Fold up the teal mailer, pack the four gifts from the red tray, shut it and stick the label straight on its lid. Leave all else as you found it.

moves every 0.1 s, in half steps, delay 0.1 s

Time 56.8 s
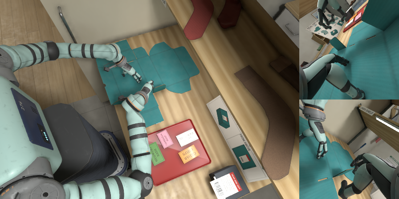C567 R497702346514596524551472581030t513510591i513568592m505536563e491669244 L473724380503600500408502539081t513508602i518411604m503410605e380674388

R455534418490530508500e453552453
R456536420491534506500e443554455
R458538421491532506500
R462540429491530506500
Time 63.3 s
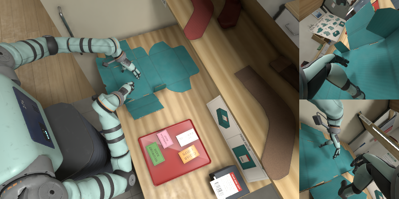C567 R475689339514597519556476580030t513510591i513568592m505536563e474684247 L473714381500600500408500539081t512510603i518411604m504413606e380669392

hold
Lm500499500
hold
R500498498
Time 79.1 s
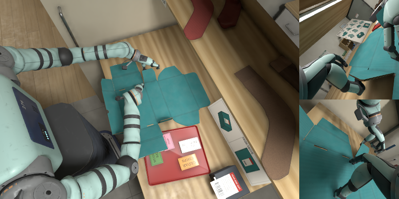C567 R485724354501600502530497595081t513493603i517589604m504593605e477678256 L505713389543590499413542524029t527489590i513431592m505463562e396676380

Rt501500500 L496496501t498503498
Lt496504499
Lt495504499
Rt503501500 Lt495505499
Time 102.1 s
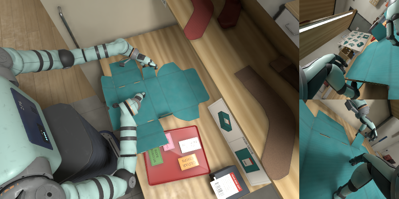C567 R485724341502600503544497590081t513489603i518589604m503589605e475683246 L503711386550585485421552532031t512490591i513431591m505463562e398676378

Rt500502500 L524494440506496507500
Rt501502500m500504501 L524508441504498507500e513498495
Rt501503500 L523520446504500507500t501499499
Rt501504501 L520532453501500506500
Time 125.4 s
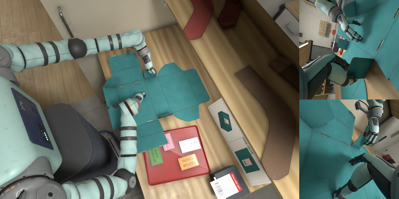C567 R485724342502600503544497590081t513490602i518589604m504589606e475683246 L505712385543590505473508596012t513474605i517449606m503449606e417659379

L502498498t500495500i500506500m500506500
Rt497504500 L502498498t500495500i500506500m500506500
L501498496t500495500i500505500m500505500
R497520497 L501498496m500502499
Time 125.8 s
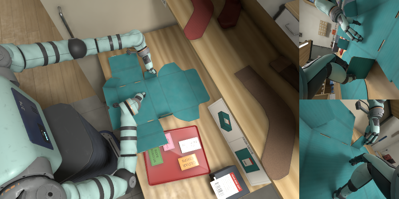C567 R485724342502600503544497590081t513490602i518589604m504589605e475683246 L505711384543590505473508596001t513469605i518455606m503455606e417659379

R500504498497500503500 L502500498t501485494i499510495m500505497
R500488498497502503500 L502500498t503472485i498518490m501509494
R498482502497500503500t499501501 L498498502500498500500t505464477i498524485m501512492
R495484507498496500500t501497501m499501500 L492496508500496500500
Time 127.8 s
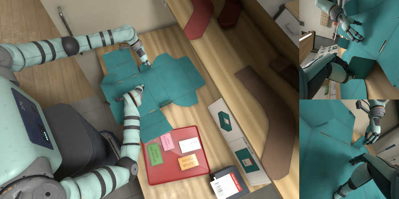C567 R485724353502600502530497595081t512489603i518589604m503590604e477679256 L498711397541590512457508590000t513466604i518457605m504457605e407663385

hold
hold
Rt501501501 L498498500
Rm501501502 L496498499
Rt502502501 L496498499
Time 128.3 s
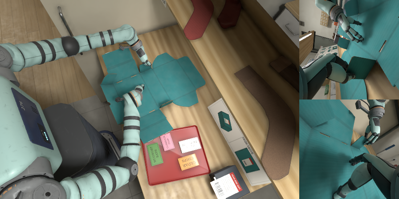C567 R485724353502600503530497595081t512489603i518589604m503589604e477679256 L497711397541590512457508590000t513466604i518457605m504457605e407663385

hold
Rm501501502
hold
L494496499502502500500
L484486493503504495500
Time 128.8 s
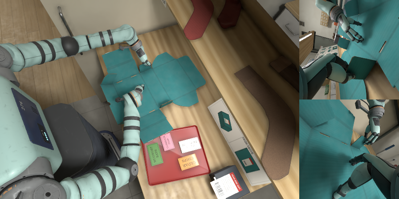C567 R485724352502600503530496595081t513489603i518589604m504589605e477679255 L497711397541590512457508590000t513466604i518457605m504457605e406663386

L475480487505504493500
L470480484505502493500
Rt501502501m500502502 L469482480507500494500
L469484478509496496500
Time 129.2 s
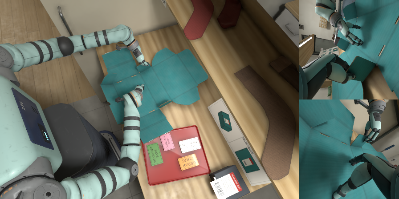C567 R485724353502600503530496595081t513489603i518589604m504589605e477679255 L493708395546588514459506591000t513466604i518457605m504457605e398666388

L468486476511492495500
Rm500502501 L468490474511492495500
L468496474509490496500
Rt500502501 L466498475507488494500t507466478m500513492
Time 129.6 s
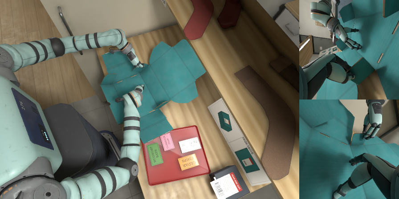C567 R485724352502600504530496595081t513489603i518589604m504589606e477679255 L487706390548584524454500589000t513466604i518457605m504457605e386670389

Rm500502501 L465502473505486495500
Rm500503500 L468506474505486493500
L470510476502486491500
L470514476500484490500
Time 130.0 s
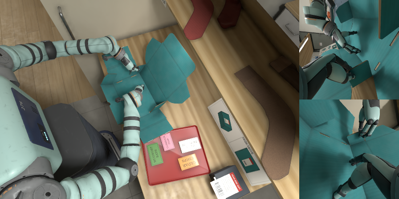C567 R485724352502600504530496595081t513489603i518589604m504589606e477679255 L480706386550580534446498584000t513466604i518457605m505457605e376674388

L470518476497484488500
L472522477495486487500
L478518482495488489500
L488510490497494495500
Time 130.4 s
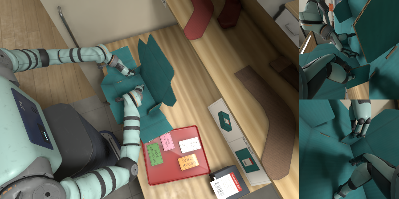C567 R485724352502600503530497595081t512489603i518589604m503590605e477679256 L475710381553575539437505577000t512466604i518458605m505457605e367681381

Rt501502501
hold
hold
L495506497
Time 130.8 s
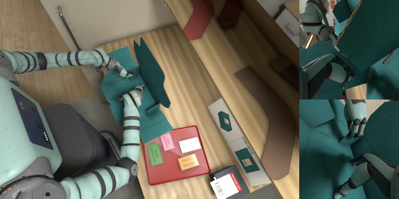C567 R485724352502600503530497595081t512489603i518589604m503590605e477679256 L474711380554574540435507575000t512466604i518458605m505457605e364683379

R499514496t502503501 L493510497498504500500
R495478495 L493514497t509465478m500513493
R489438494m500502501 L496516499500504502500
R486408493t500499500m500499500e521480502
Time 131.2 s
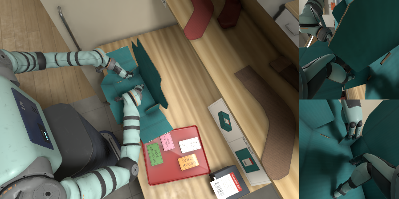C567 R484721352501600501530498595081t514492604i518589604m504592606e478679255 L473712380556574539436508577000t512466604i518458605m504457604e363683379

R488402490500502500500t499497499m500498500e523478503 Lt506466479i497524486
R490412482500508502500
R492426471503512503500
R498450453507518505500m500499500
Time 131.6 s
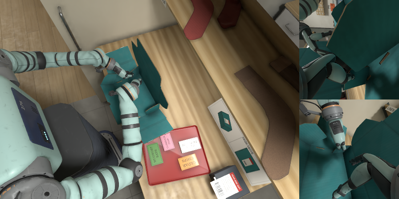C567 R481701349500600502534498594081t513490603i518589604m504591606e482675255 L473713380556573538437507577000t510466604i518458605m503457605e363682379

R502472436511524506500
R505488421513528505500
R508498414514532507500
R507502412514534509500
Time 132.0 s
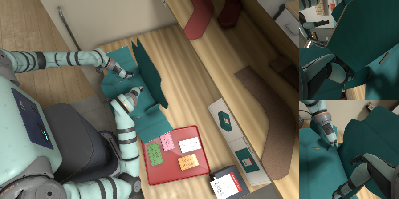C567 R482696335498599511550491586081t513489603i518589604m504590606e480680243 L473713380556574538437508577000t510466604i518458605m503457605e363682379

R507504412514534507500
R507504412514534507500 Lt509466478
R507504410514534507500
R507504410514534507500
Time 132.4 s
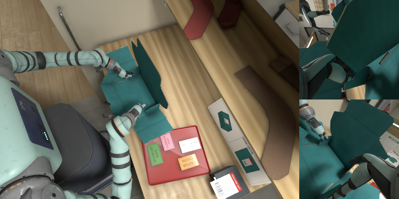C567 R483697316496597524571486569081t513489603i518589604m504590606e472686224 L473713380556574538437508577000t510466604i518458605m503457605e363682379

R507504412516534507500
R507506412516534507500e441494409
R508506414514532507500
R506504425511528506500
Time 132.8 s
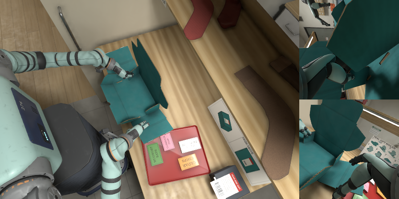C567 R485698297498593536587484547081t513489603i518589604m504590606e459687204 L473713380556574538437507577000t510466604i518458605m503457605e363682379

R504502442509522504500e430496452
R505506450509520504500e358532505
R511522446507516503500e356526507
R513540448502512502500e420494479 L496512501
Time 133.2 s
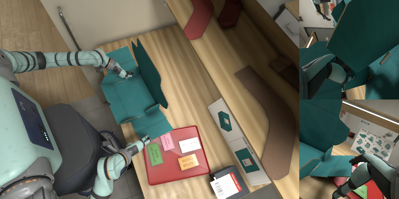C567 R486699284501590544594484531081t513489603i518589604m504590606e439688194 L473713380556574539437507577000t510466604i518458605m503457605e363682379

R512550469
R508554488
R496534509500502500500
R486504530502506502500
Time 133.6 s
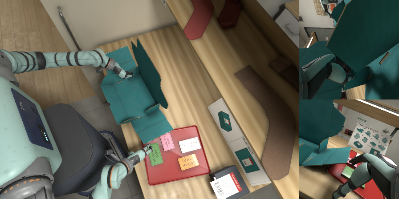C567 R488710278502590544595484527081t513489603i518589604m504590606e428687190 L473713380556573539437507577000t510466604i518458605m503457605e363682379

R477480544502506502500
R472466549504506501500
R472462549504508501500
R472466551503508503500e477520564
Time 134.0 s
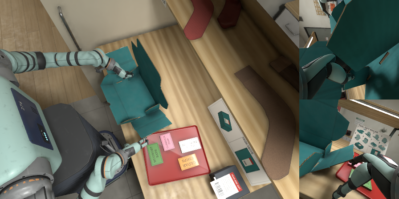C567 R483705287504589546596484522081t513489603i517589604m504590606e422691200 L473713380556573538437507577000t510466604i518458605m503457605e363682379

R471488554502510502500e491514551
R469512554502512498500e503510530
R469530546502508491500i501500500e511504506
R474536539505502485500e508498490
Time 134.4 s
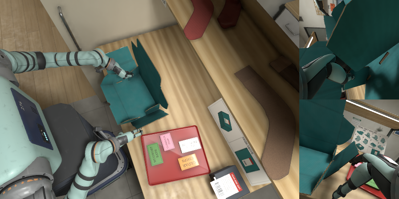C567 R476705299508588547598483514081t513489603i517589604m504590606e419695211 L473713380556573538437508577000t510466603i518458605m503457605e363682379

R476542530506496480500
R477544526508494480500 Lt510466479i497525485
R481534525509506484500
R485516526507520492500e468504534
